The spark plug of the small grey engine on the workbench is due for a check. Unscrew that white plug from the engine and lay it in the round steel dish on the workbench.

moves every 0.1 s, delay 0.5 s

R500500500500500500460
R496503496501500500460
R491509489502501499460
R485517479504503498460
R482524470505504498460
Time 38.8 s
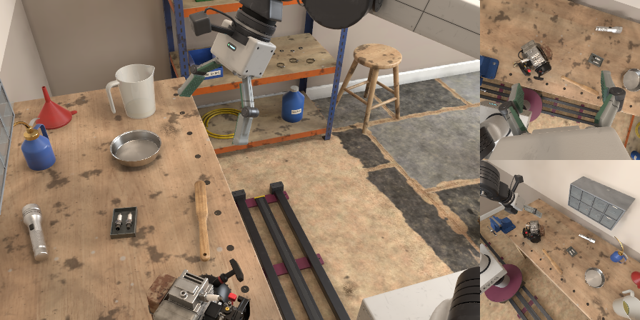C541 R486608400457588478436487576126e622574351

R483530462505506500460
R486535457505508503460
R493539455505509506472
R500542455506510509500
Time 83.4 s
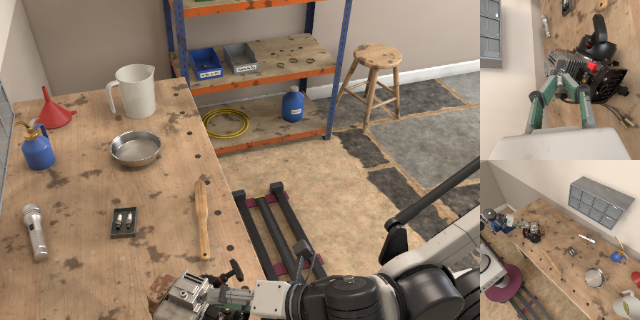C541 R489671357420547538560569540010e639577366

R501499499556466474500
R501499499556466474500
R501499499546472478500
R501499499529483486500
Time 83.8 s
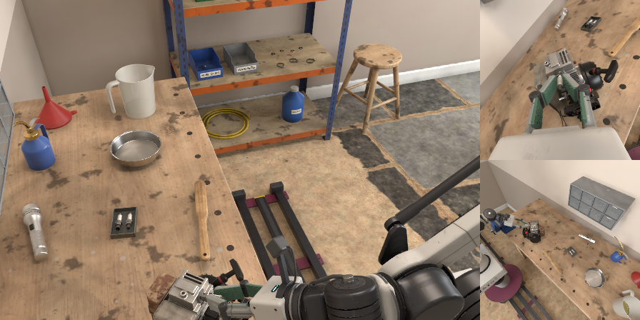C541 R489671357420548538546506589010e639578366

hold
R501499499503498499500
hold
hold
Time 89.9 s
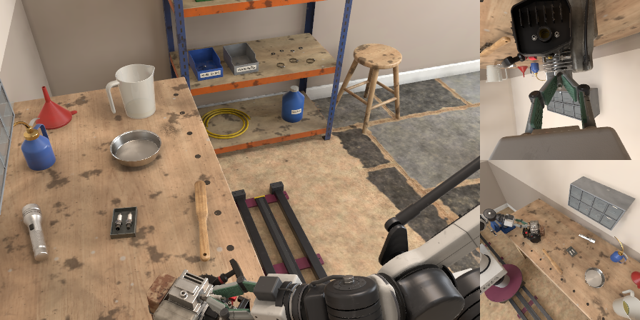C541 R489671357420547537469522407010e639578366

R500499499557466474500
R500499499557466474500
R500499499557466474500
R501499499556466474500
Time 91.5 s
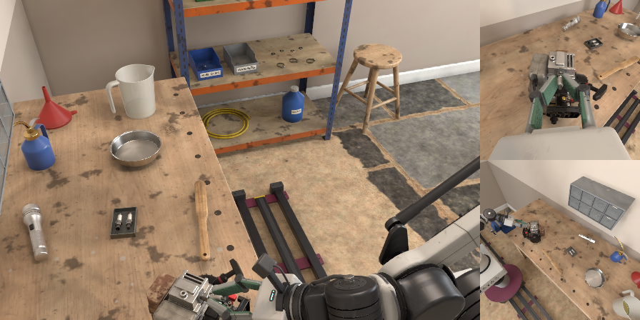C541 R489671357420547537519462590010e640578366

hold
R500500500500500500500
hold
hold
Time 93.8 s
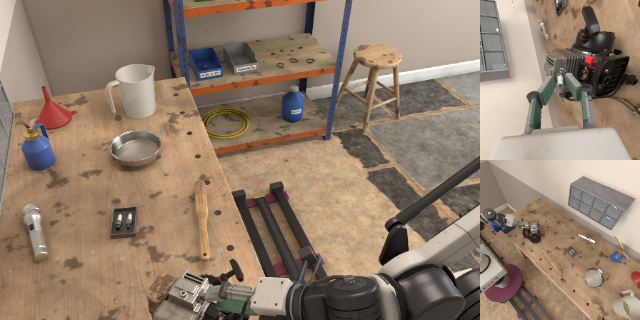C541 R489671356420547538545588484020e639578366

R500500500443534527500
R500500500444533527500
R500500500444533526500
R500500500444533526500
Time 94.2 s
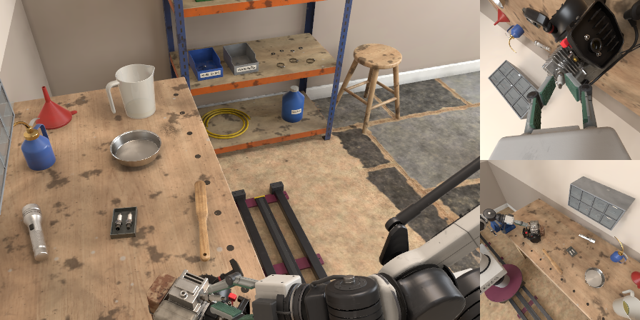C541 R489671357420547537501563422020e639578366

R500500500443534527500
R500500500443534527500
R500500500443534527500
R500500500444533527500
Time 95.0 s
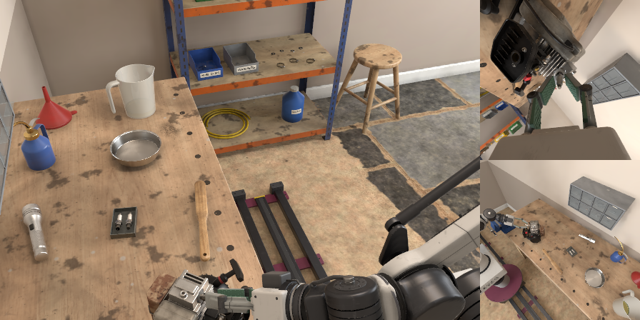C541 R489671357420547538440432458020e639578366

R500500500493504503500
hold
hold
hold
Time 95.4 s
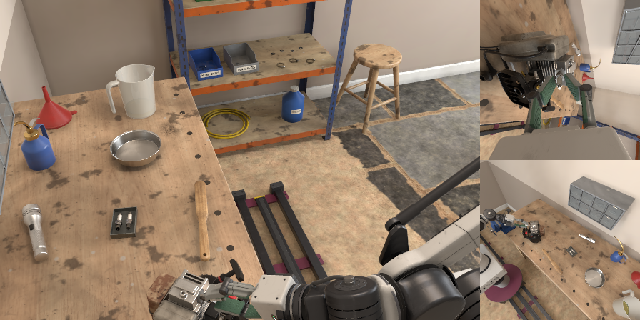C541 R489671357420547537462413531020e640578366

R500500500500500500480
hold
hold
hold
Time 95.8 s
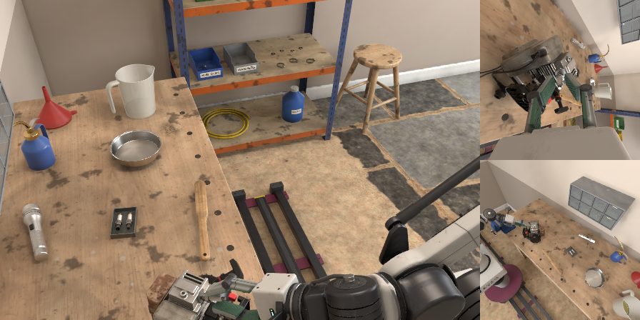C541 R489671357420548537469415543020e640578366

hold
hold
R500500500510494495500
R500500500528484487500
R500499500545474480500
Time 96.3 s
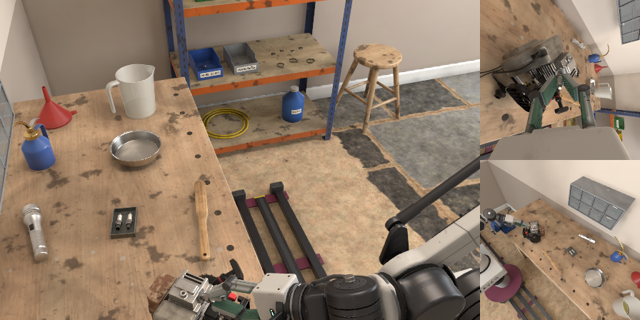C541 R489671356420548537469415543010e640578366

R500499500553468475500
R500499500556467474500
R500499500556467474500
R500499500557466474500
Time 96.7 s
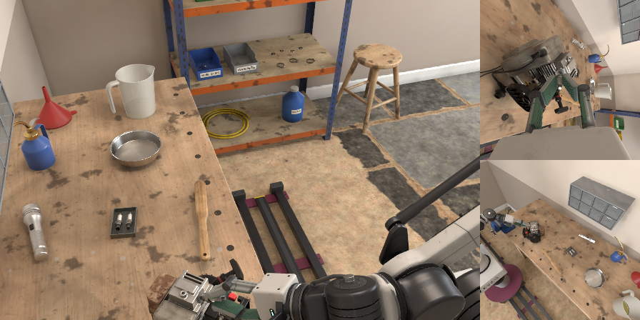C541 R489671356420548537466414537010e640578366

R500499500557466473500
R500499500557466473500
R500499500556467474500
R500499500556467474500
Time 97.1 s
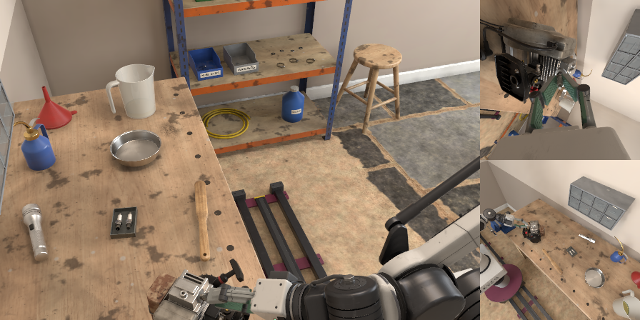C541 R489671356420548537441426468010e639578366

R500499500556466474500
R500499500557466474500
R499499500557466474500
R499499500557466474500
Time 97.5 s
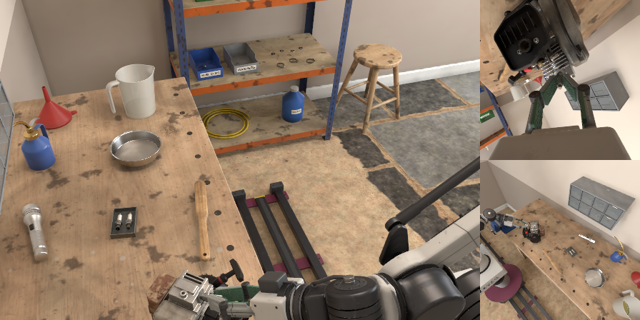C541 R489671357420548537451486414010e640578366

R499499500557467474500
R500499500557467474500
R500499499557467474500
R500499499556466473500
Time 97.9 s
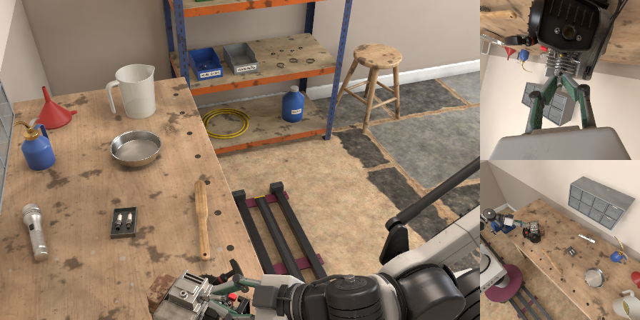C541 R489671357420547537493554416010e640578366

R500499499556466473500
R500499499556466473500
R501499499557466474500
R501499499557466474500
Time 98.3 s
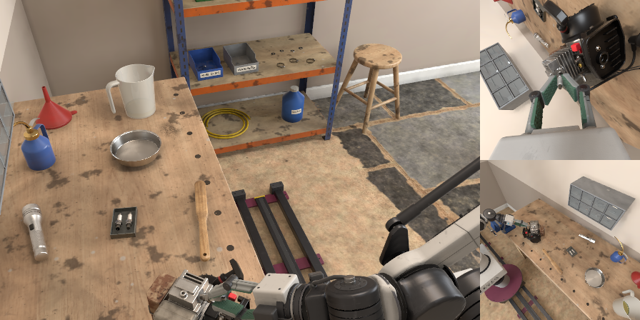C541 R489671357420547538540588474010e640578366

R501499499557466474500
R501499499556466474500
R501499499556466474500
R501499499556466474500
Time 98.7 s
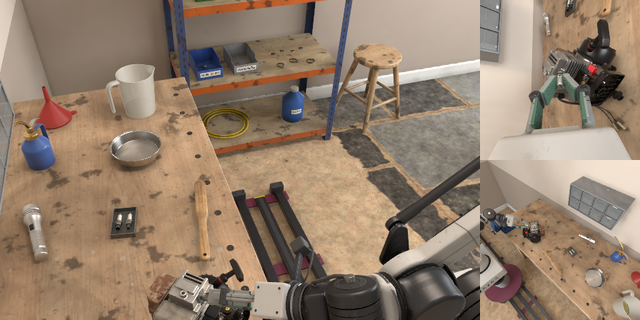C541 R489671357420548537561563548010e640578366

R501499499557466474500
R501499499547472478500
R501499499529483486500
hold
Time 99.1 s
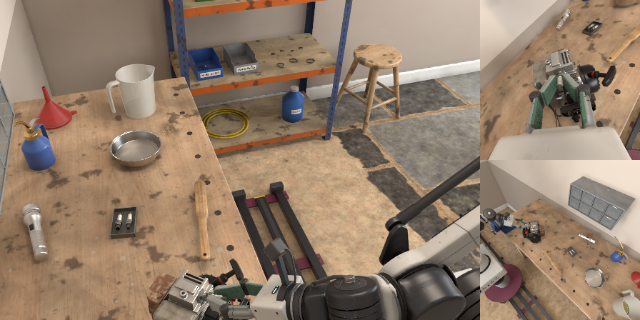C541 R489671357420547537541497591010e640578366

hold
hold
hold
R501499500481511509514
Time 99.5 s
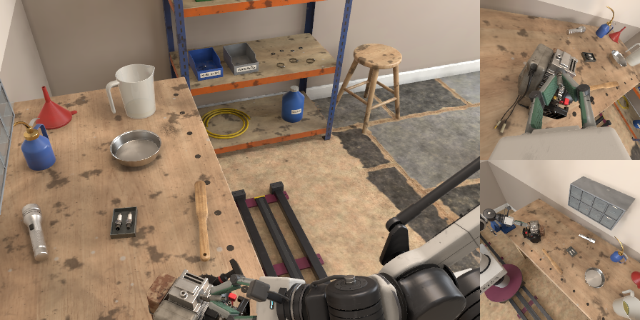C541 R489671356420547537499437578010e640578366

R501499500463522518510
R501499500448531525500
R500500500444533526500
R499501500443533527500
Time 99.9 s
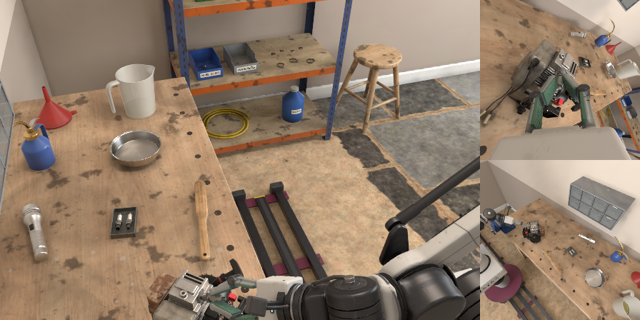C541 R489671356420548538494432574010e640578366

R499501500444533527500
R499500500444534527500
R500500500444534526500
R500500500443534526500
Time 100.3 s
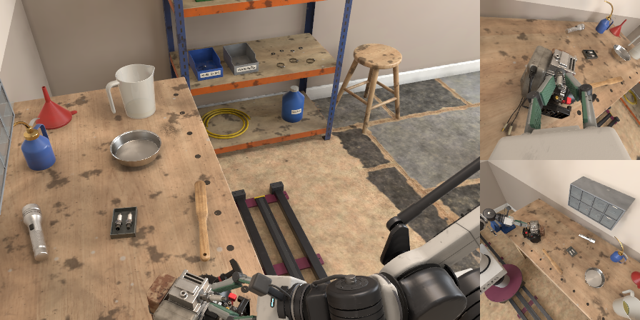C541 R489670356420547537525469592020e640578366

R500500500443533526500
R500500500443533527500
R500500500444534527500
R500500500444534527500
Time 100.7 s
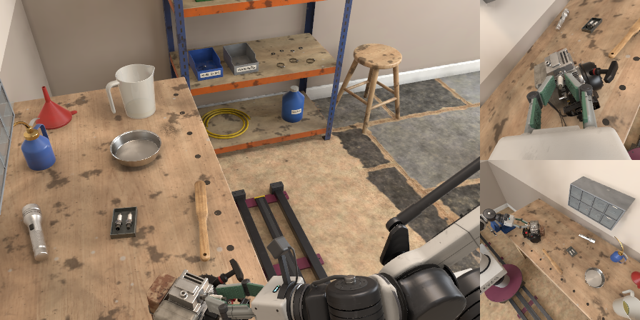C541 R489671356420547537557541571020e640578366

R500500500443534526500
R500500500443533526500
R500500501443533526500
R500500500444533527500
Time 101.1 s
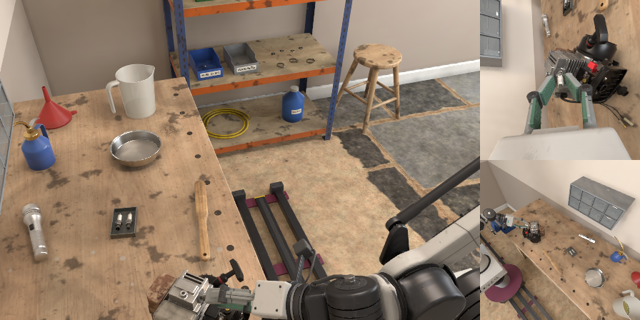C541 R489671356420547537552585504020e640578366

R500500500444534527500
R500500500444534527500
R500500500443534526500
R500500500443533526500
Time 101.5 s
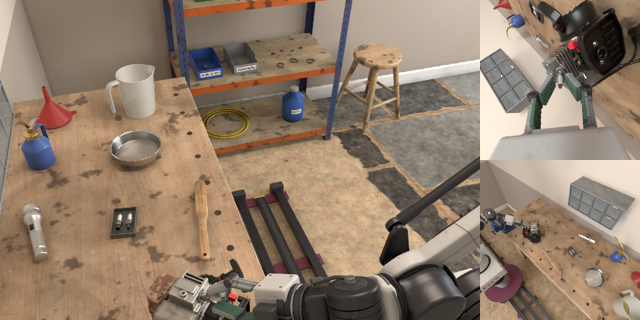C541 R489671356420547537513574434020e640578366

R500500500443533527500
R500500500444533527500
R500500500444534527500
R500500500444534526500
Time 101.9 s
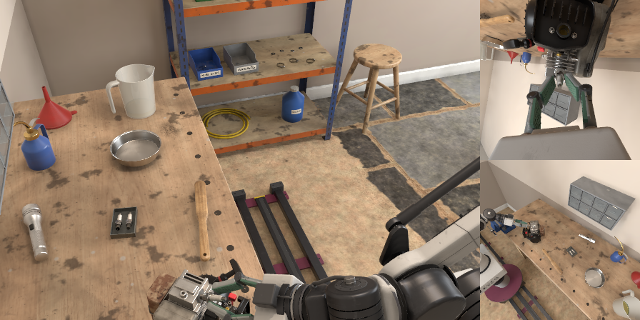C541 R489671356420547538465514408020e639578366

R500500500443533527500
R500500500443533527500
R500500500446532526500
R500500500462523518500
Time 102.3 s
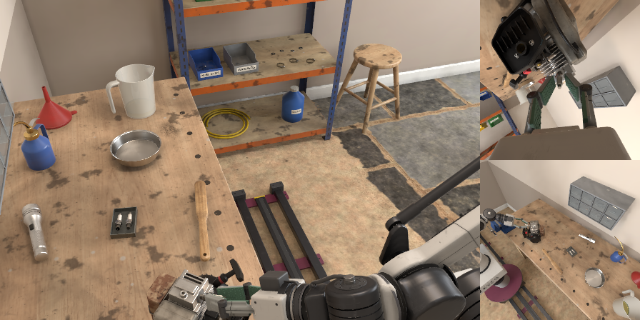C541 R489671357420547537440445442020e640578366

hold
hold
hold
R500500500500500500500
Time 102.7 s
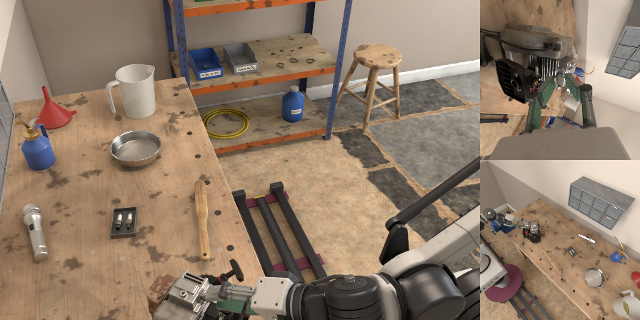C541 R489671357420547537455412514020e640578366

hold
R500500500500500500480
hold
hold
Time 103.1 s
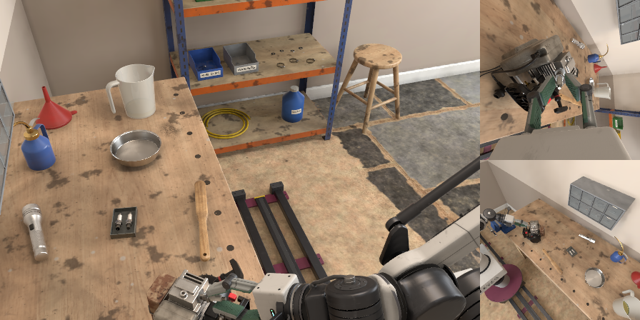C541 R489671357420547537469415542020e640578366

hold
hold
hold
R500499500510494495500
R500499500527484487500
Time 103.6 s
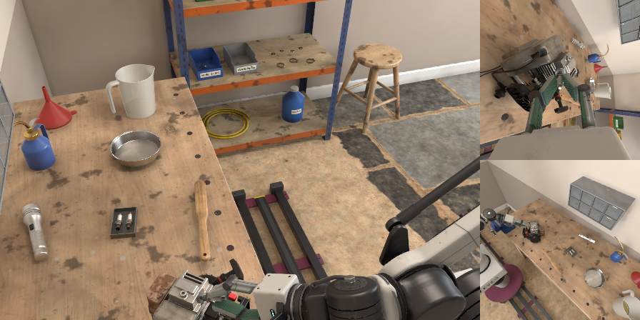C541 R489671356420547537469415542011e640578366

R500499500544474479500
R500499500553468475500
R500499500556467474500
R500499500556466474500
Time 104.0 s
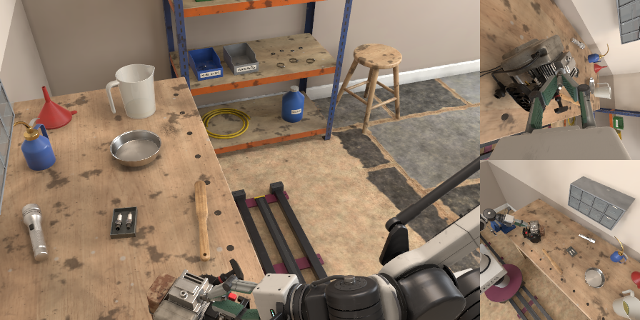C541 R489671356420547537468414540010e640578366

R500499500556466474500
R500499500556466473500
R500499500557467474500
R500499500557467474500
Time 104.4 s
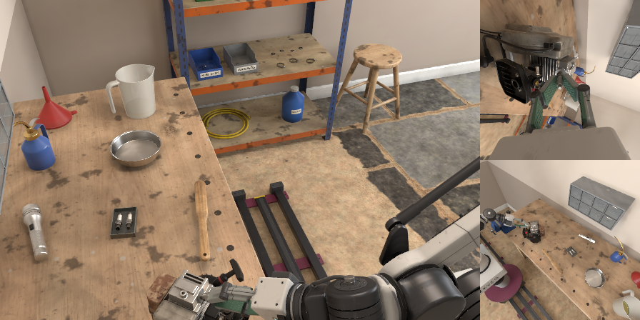C541 R489671356420548537442422477010e640578366

R500499500557466474500
R500499500557466473500
R500499500557466473500
R500499500557467474500
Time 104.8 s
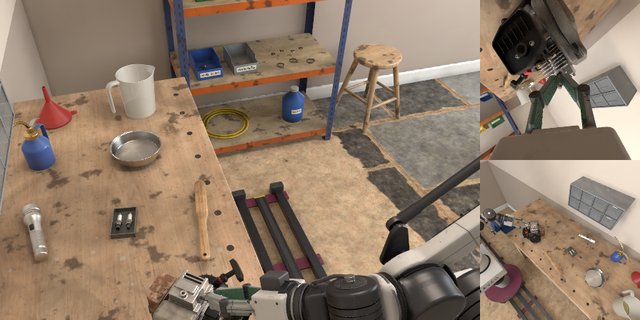C541 R489671356420548537448476418010e640578366

R500499500556467474500
R500499500556467474500
R500499500556466474500
R500499500557466474500
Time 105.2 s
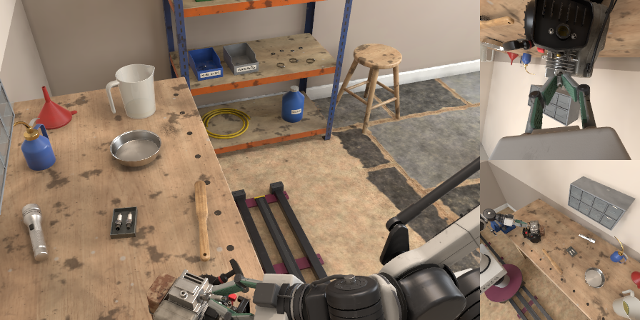C541 R489671356420548537487547413010e640578366

R500499500557466473500
R500499499557466474500
R500499499557467474500
R501499499556466474500
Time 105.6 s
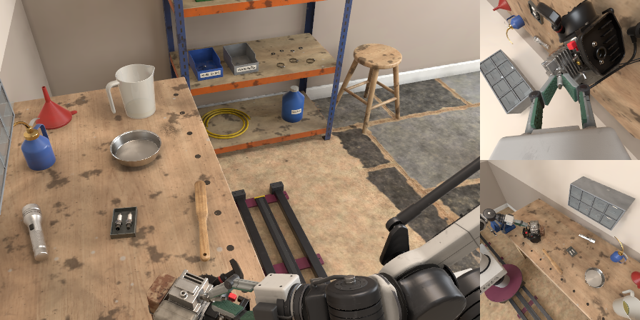C541 R489671357420547537535587464010e640578366

R501499499556466474500
R501499499556466473500
R501498499557466474500
R501498499557466474500
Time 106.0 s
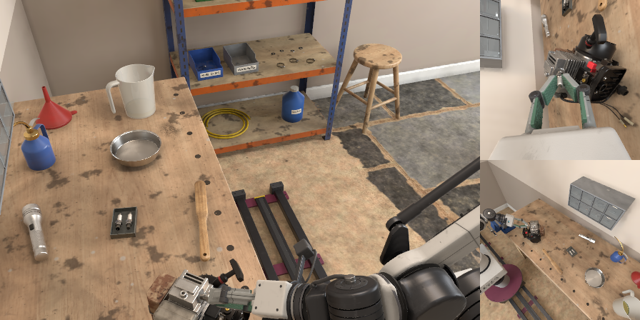C541 R489671356420547537560569540010e640578366

R501498499557466474500
R501498499557466474500
R501498499546472478500
R501498499529483487500
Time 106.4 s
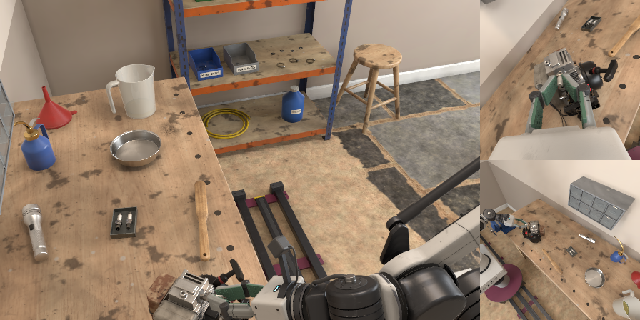C541 R489671356420548537546507589010e640578366

hold
hold
hold
hold
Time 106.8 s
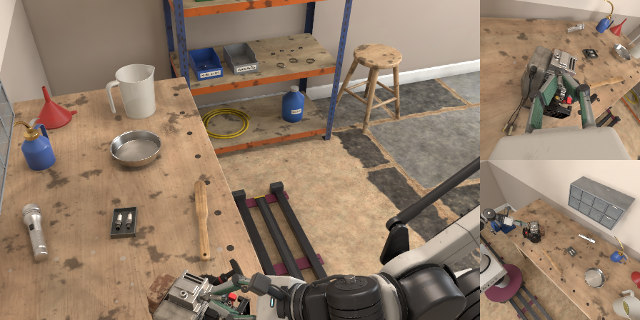C541 R489671356420548537502441581010e640578366

R500500500500500500500
hold
hold
hold
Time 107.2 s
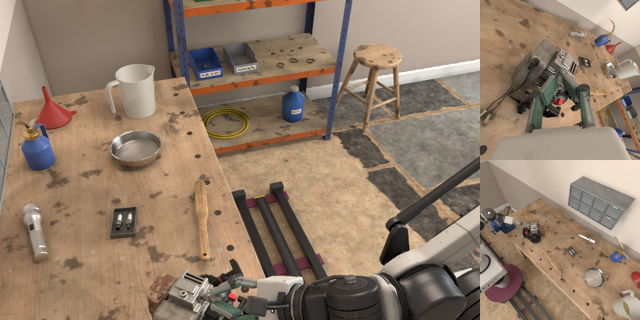C541 R489671356420548537494432573010e640578366

R501499500481511509514
R501499499463522518510
R501499500448531525500
R500500500444533526500
R499500500444533527500
R499500500444533527500
R499500500444534527500
R500500501443534526500
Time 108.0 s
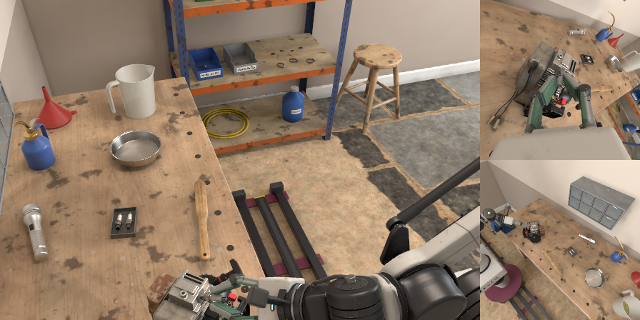C541 R490670356420547537513453587020e640578367

R500500500443534526500
R500500500443533526500
R500500500444533527500
R500500500444534527500
